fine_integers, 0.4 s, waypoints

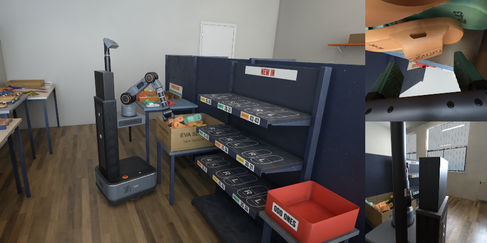R 387 -202 764, 57 63 -53, -83 43 -36, 83. Base. Camera -868 -2052 1375, 59 76 -27, 80 -60 3
38718,-20163,76358,-12821,17123,2334,8300,0,0,0

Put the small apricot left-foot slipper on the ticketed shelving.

41118,-17253,74607,-12751,17040,2483,8300,0,0,1
